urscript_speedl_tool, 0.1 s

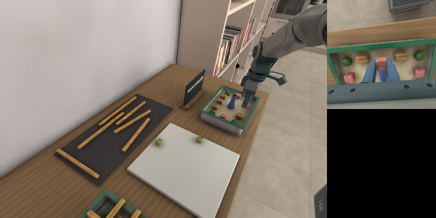R 372 460 645, 0 100 0, -57 0 -82, 22. Base. Camera 537, 3 62 79, 100 -4 0

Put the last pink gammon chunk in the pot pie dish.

speedl(in_tool([-0.002, 0.003, 0.080, 0.00, 0.00, 0.00]), a=5)
rq_move(208)
set_base([0.000, 0.000, 0.00])
